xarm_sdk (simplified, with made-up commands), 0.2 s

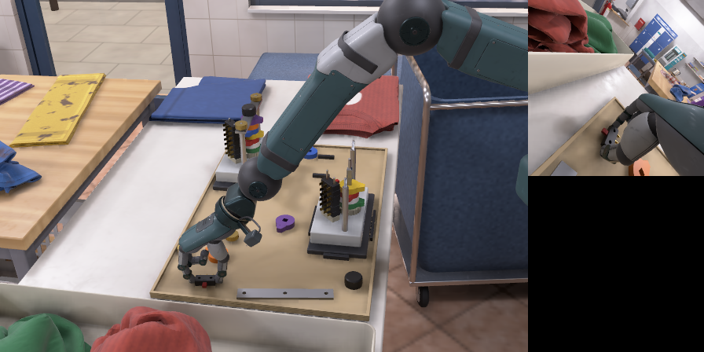R 615 -357 23, -1 -2 -100, 84 -54 0, 21, tips 14 21 124, 15 70 125, 6 44 69. Base. Camera 932 547 805, -38 -77 -52, -88 48 -5
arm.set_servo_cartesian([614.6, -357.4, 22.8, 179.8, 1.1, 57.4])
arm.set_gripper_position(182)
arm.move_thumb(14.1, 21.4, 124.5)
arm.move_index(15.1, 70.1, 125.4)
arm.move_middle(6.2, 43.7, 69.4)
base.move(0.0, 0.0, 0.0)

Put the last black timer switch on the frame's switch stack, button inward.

arm.set_servo_cartesian([612.7, -358.7, 21.9, 179.9, -9.4, 42.8])
arm.set_gripper_position(49)
arm.move_thumb(15.6, 27.6, 123.7)
arm.move_index(15.7, 63.6, 124.3)
arm.move_middle(6.1, 43.8, 69.3)
base.move(0.1, 0.0, 0.0)
